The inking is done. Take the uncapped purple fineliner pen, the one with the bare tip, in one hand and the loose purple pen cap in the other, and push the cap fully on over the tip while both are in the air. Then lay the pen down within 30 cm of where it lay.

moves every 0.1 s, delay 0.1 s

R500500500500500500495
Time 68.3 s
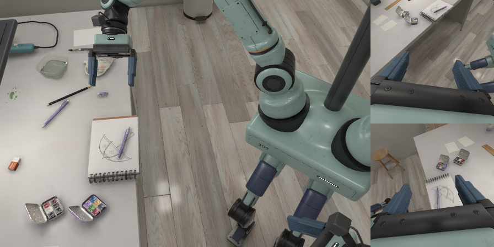C551 R454653410498552415400503505094e519590438 L545653309436559549571521567094e631589329

R501505502502500500500
R502512504504501500474
R505527509508503500500
R507542514513504500479
R509554517517505500500
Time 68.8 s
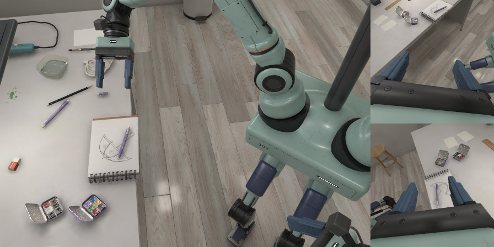C551 R455659412496557418400503507052e519590438 L545653309436559549571521567094e631589329

R509560517518505500493
R508560512516505501500
R505556504512504500500
R502546496
R500533493503501500500
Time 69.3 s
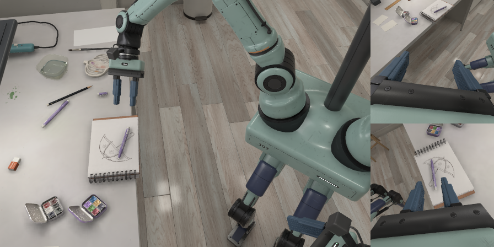C551 R458683417491573433401500514038e518591438 L545653309436559549571521567094e631589329

R499520494
R500509496501500500497
R500503498500500500500
hold
hold
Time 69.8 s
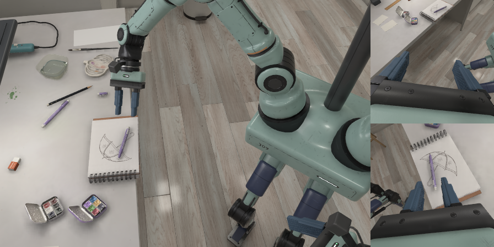C551 R457690415491574434401500514038e514593438 L545653309436559549571521567094e631589329

hold
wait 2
R499504498
R499508496500500500496
R499516492
R499522490500500500497
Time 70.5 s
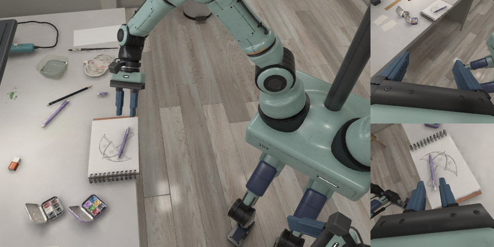C551 R457691414491574434401500514031e513594438 L545653309436559549571521567094e631589329

R498527488
R498527488
R498524490
R499519492
R499514495
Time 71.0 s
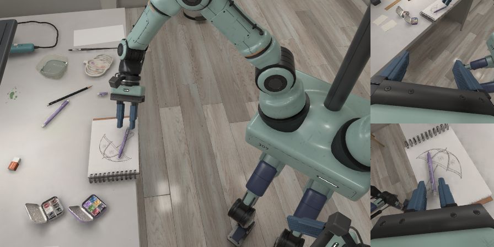C551 R457701410491574434401500514028e508599438 L545653309436559549571521567094e631589329

R500509497
hold
hold
hold
R500501500501500500495
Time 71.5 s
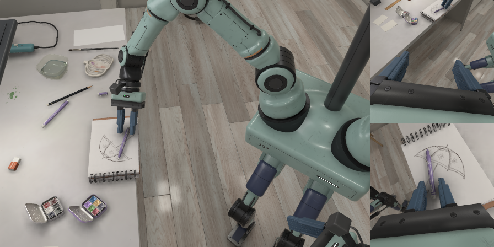C551 R456704408491574434401500514028e506601437 L545653309436559549571521567094e631589329

hold
hold
hold
R500501500500500500477
hold
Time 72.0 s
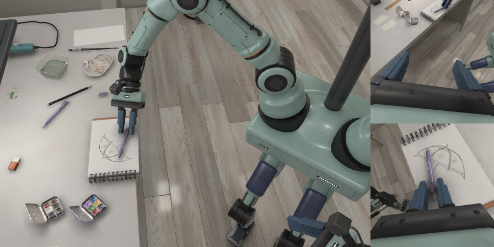C551 R457704408491575434401500514011e506601437 L545653309436559549571521567094e631589329

hold
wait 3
R499498501 L496501504502498499500
R500495502 L491501508504496497495
R500489505 L482503516508493495500
R501482507 L475504522512490493496
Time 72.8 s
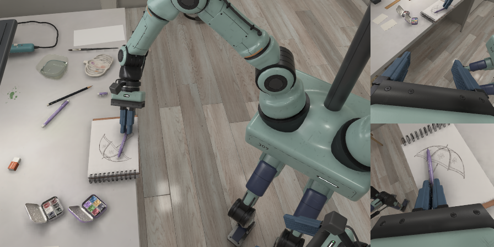C551 R456704409491575434401500514009e506601437 L544653310436559549570518569089e631589329

R502475510 L469505527515488492500
R502470511499500500500 L467505529516487491495
R503470507498502499500 L466505530516486491500
R503473501497504498500 L466506530516486491496
R504478490496507497500 L465506531517486491500
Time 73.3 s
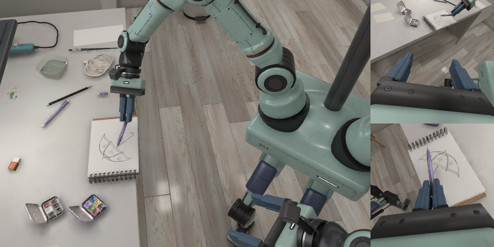C551 R457693412490574433401500515009e512595437 L530655321434556550557494582076e626589329

R505482482495509497500 L465506531517486490496
R505485477494510497500 L465505530517486490500
R506486476493511496500 L465505530516486490496
R506486476493511496500 L466506530516486491500
R506486475493511496500 L466506530516486491495
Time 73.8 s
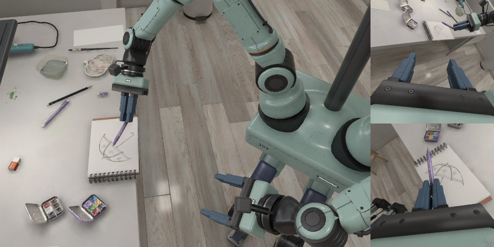C551 R459686405484569430404507528009e518590436 L516658334432553550537466586068e618591330

R505486475494511496500 L466506530517485491500
R505486475494511496500 L465505530517485491496
R505486476493511496500 L465505530517485491500
R506486476493511496500 L465506530517486490496
R505486476493511496500 L465506530516486490500
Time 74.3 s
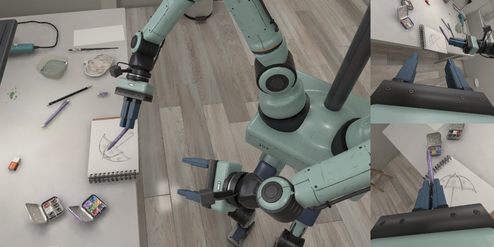C551 R462680394476563426411516542009e524586434 L501660347428551548512442580055e608593332

R505487478494510497500 L465506530516486490496
R504490482495508497500 L466505530516486491500
R503493487497506498500 L466506530517486491495
L466506530517486491500
L465507529516486491496
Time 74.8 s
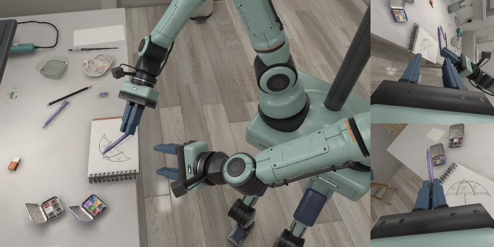C551 R464675386470559425418523552009e529583433 L486663360426550546488424564046e596596336

L465507528515487491500
L465508528513488492495
L467511525510491494500
L469514522507494497500
L475514516
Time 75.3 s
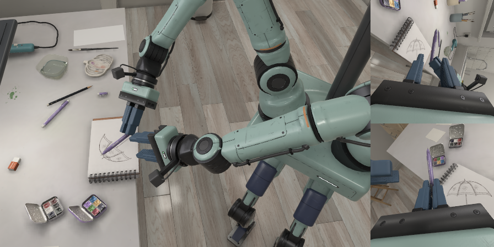C551 R464675386469559426418523552009e530583433 L472667371425550543469416544037e584602344

L482511511
L490506505
hold
hold
hold
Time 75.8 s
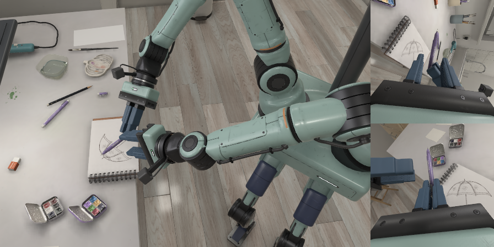C551 R464675386469559426418523552009e530583433 L465670375424549543468415542037e577607347

L497502502500500500497
L493504504500500499492
L487508508
L482510510
L481512511
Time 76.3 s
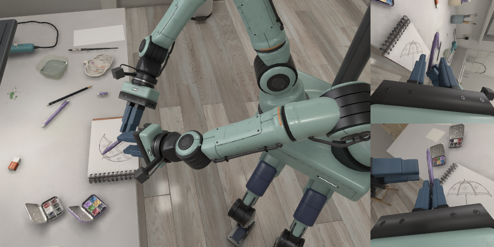C551 R464675386469559426418523552009e530583433 L463672376424550543468415542029e575608349

L483511509
L488508507
L492505504
hold
hold
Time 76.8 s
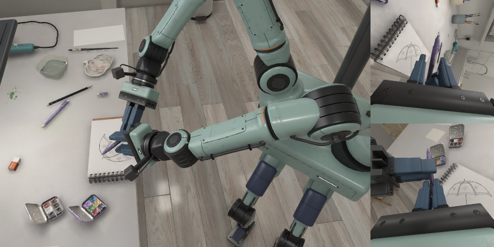C551 R464675386469559426418523552009e530583433 L457675380424550543468415542029e569614353

hold
L500500500500500500493
hold
hold
hold
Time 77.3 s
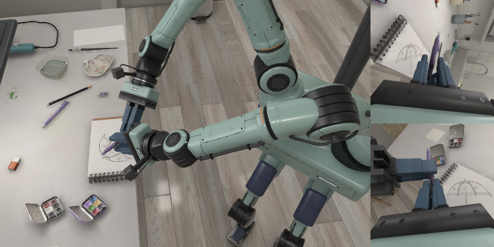C551 R464675386469559426418523552009e530583433 L457675380424550543468415542022e569615353

L500500500500500500478
hold
hold
hold
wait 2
R500499500499500500518
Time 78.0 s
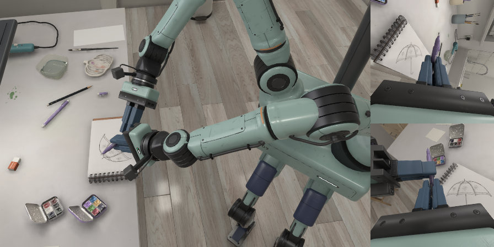C551 R463675386469559426418523552009e530583433 L457676380424550543468415542009e569615353

hold
R500500500
hold
R500498501
R501494504
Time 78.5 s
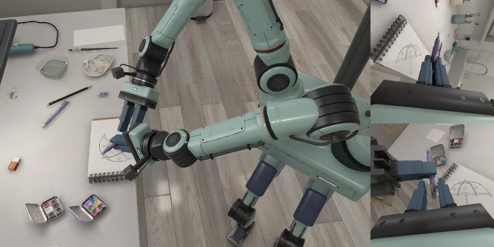C551 R464675386469559425418523552027e529583433 L457675380424550543468415542009e569615353

R501486509
R502479514501501500503
R500477522501502500504
R496481530503506500500
R489492541504510499500
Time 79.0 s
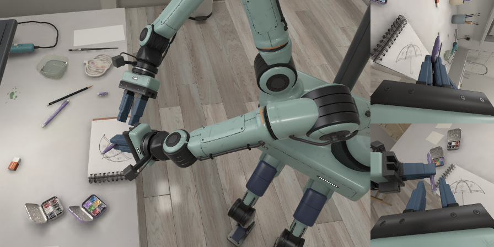C551 R464668391468559426419523553031e535580434 L457675380424550543468415542009e569615353

R482503549506515499500
R477512555507518499504
R475517558508520499500
R475519560508521498500
R475519560508521498500
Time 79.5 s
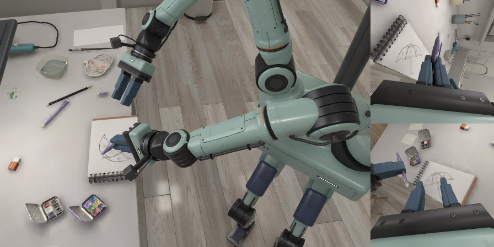C551 R456670413454566441433518572035e536580435 L457675380424550543468415542009e569615353

R475519560509521498505
R475518560509521499500
R476518560509521499500
R476517561508521499500
R477519559508520499504
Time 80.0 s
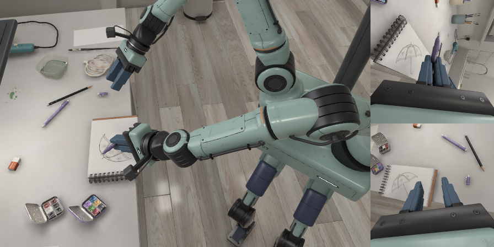C551 R445678438441573466459509591040e530583436 L457675380424550543468415542009e569615353

R477521554508519499500
R478525544507515499493
R479530530505511499500
R483531516503506499492e475520509
R487527506
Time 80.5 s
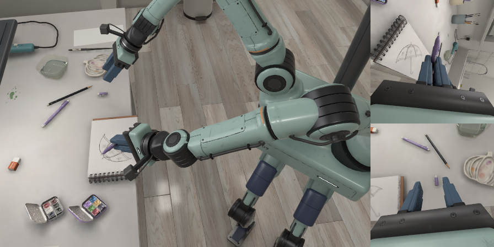C551 R436688457437576487481501598044e520589439 L457675380424550543468415542009e569615353

R492518501
hold
L500500500
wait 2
R500500500
hold
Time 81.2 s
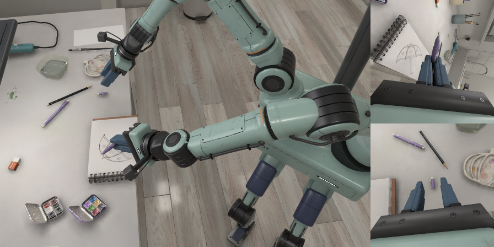C551 R433695458437577488482500598036e514594441 L457676380424550543468415542009e569615353

hold
R498504499500501500500
R496508499500501500495
R492516497
R489522497500501500493
R488526496500502500500
R488526496
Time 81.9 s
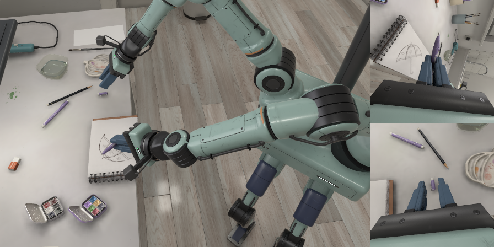C551 R431699457437577489483500599028e511597441 L457676380424550543468415542009e569615353

R490522497
R493518498
R495512499
R497509499
R498504500
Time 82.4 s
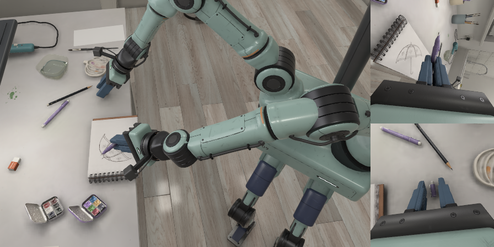C551 R427708456437577490485500599028e505603442 L457676380424550543468415542009e569615353

hold
hold
R500500500500500500495
hold
hold
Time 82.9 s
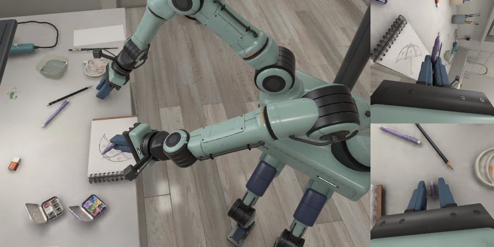C551 R426709456436577490485500599022e504604442 L457676380424550543468415542009e569615353

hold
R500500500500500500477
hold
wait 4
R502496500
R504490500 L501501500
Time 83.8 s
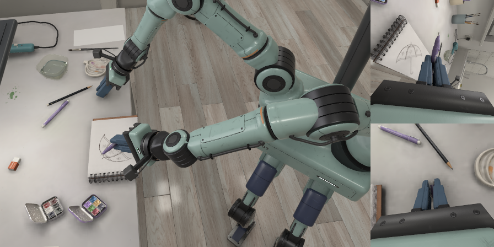C551 R427709456437577490485500599012e504604442 L457676380424550543468415542009e569615353

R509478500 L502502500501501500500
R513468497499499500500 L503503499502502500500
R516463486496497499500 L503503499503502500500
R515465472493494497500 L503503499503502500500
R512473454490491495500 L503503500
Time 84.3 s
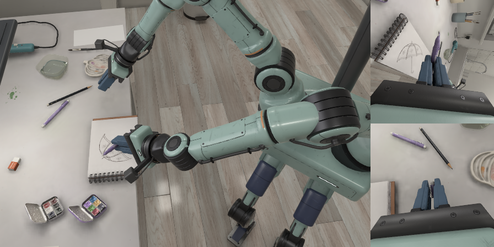C551 R431698454437576487483502598013e511597441 L458676379425549545468414540009e569615352

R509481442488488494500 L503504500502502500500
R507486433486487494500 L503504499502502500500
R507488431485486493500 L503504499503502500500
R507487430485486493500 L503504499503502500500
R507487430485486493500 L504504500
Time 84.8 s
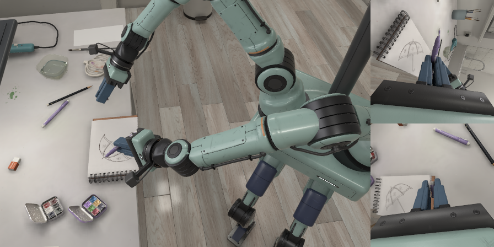C551 R435690429448577463467522592013e516592437 L459678379426547549470413538009e569617350

R508487430485486493500 L504504499502502500500
R507486430484486493500 L503503500502502500500
R508486431484486493500 L503503499503502500500
R507486431485486494500 L503504500503502499500
R508486432485486494500 L503504499503502499500
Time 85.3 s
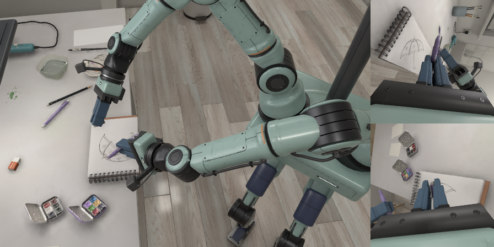C551 R438684399466570438454545576012e514593434 L460679379428545552471411536009e569618347

R508486431485486494500 L503504499502502500500
R508485432485486493500 L503503499502502500500
R508485433485486493500 L503503499
R510487440486487494500 L503502500502501500500
R513491450488489495500 L502502500
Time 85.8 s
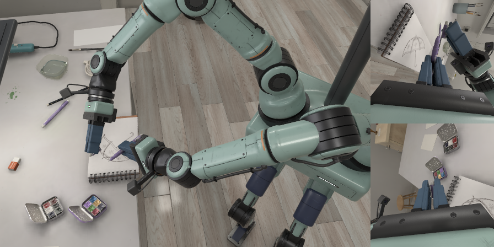C551 R442678371487557419446564554012e508598430 L462681379429544555471411534009e569620346

R516496468491493497500 L501501500501501500500
R517501485494496498500
R514503498497498499500
R510503504
R506502504
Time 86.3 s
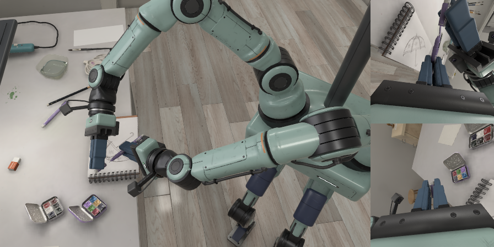C551 R448678360497549413444571542012e505601428 L462681379430543557471410533009e569620345

hold
hold
hold
R500500501501501500500
R500499502
R502499503501502499500
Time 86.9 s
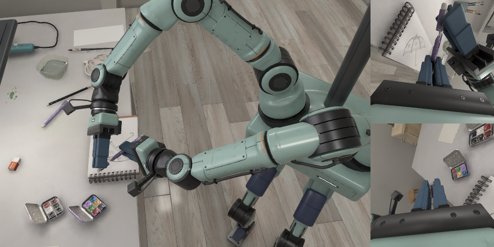C551 R449678361496549413444571542012e505601428 L462681379430543557471410533009e569620345

R503500504500501499500
R504500505
R504500506
R504499506
R503498506
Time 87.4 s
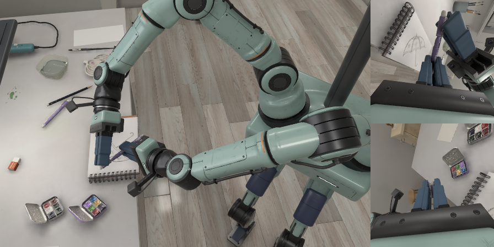C551 R450678363496549413445572543012e507599429 L462681379430543557471410533009e569620345

R503498505
R503499505
R504502503
R504504502
R504505500
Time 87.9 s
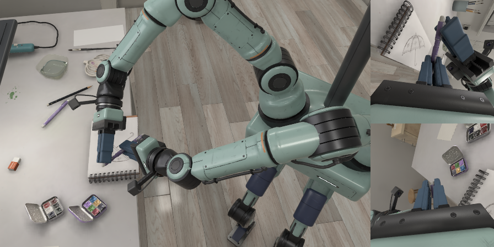C551 R451678365495549413445572543012e508599430 L462681379430543557472410533009e569620345

R504505500
R503502502
R502499503
R501498503
hold
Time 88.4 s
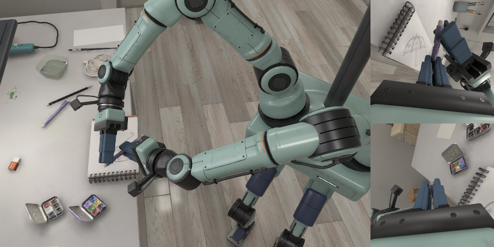C551 R452678365496549413445572543012e508599430 L462681379430543557471410533009e569620345

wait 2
R502500503
R505500506
R508501509
R509501509
R508501508
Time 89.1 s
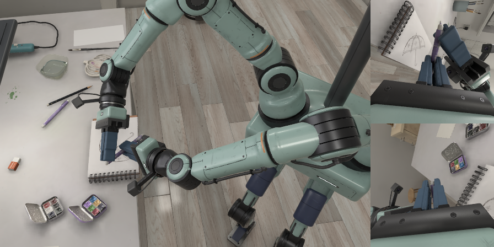C551 R453678367495549413445571543012e509598430 L462681380430543557472410533009e569620345

R507501506
hold
hold
R502500500
R499500496 L496500493
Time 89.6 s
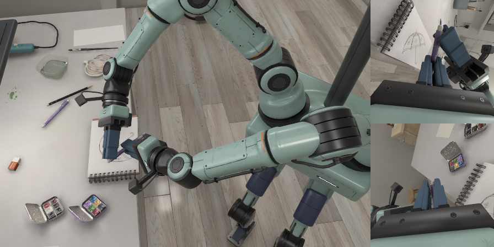C551 R454678368494549413445571543012e509597431 L463681381431543558472410533009e569620345

R497500494
R497500494
R497500496
hold
hold
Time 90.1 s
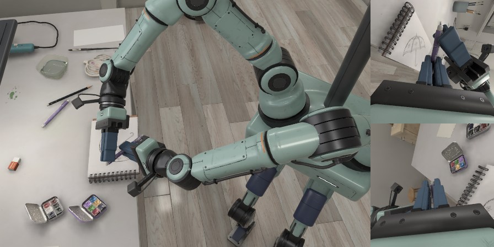C551 R453678366496549413445572543012e508598430 L462681379430543557471410533009e569620345

hold
L501500501500500500517
hold
hold
L500500500
L501500499
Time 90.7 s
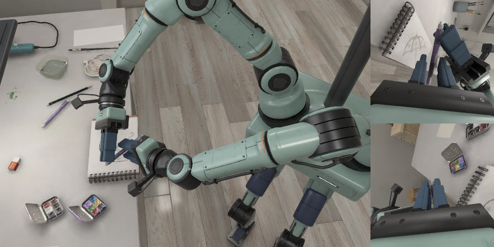C551 R453678366496549413445572543012e508598430 L462681379430543557471410533026e569620345

L502499498
R500501502501500501500 L506497496
R499502504503499503500 L509494493500500500503
R497505510506498507500 L512492490500500500505
R495508515509496511500 L514491489
R494510520511495515500 L515491488500500500503
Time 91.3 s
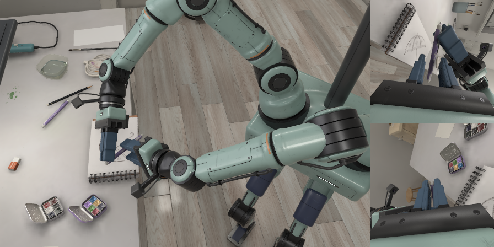C551 R452679367495551414443569545012e509598430 L465680377430543557471410533031e571618343

R493512523513495517500 L517492487
R492512525514495517500 L520491485500500500505
R492513526515495518500 L523492484
R491513526515495518500 L524492483500500500505
R491513526515494518500 L525492483
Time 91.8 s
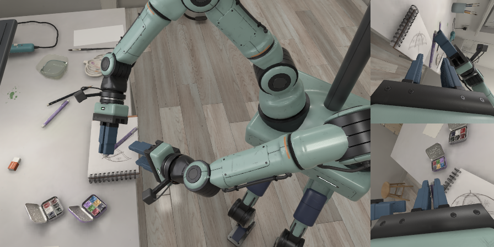C551 R449684377487564424426545550012e511595431 L472676371430543556471410533039e578612338

R491512525515494517500 L525491484500500500505
R491512525515494517500 L525492484
R492514522514495516500 L521493487
R491517517512496514500 L516495489
R491523507509497511500 L510497494
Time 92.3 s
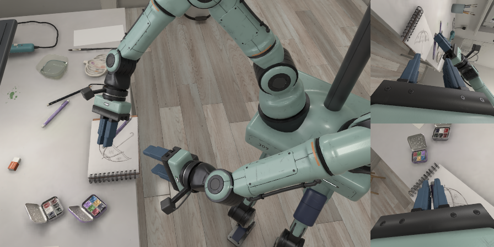C551 R446689387475574438414513549012e513593431 L483673364429543556471410533049e587606334

R490529497e484514502 L505499496
R492532492
R493529491501500501500
R496523494
R498515496
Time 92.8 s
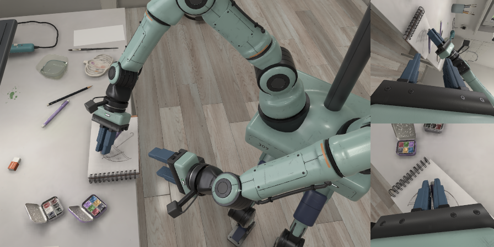C551 R442700387470576443412501547012e507599432 L485672362430543556471410533049e589605333

R499509499
hold
R500501500
hold
hold
R500500500500500500514
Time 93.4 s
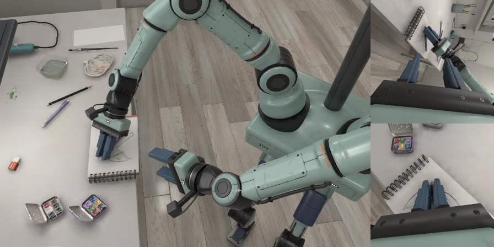C551 R441704386469576443412500547012e505601432 L485672363430543556471410533049e589605333

hold
hold
hold
R501498501
R501495502
R503488504500500500505
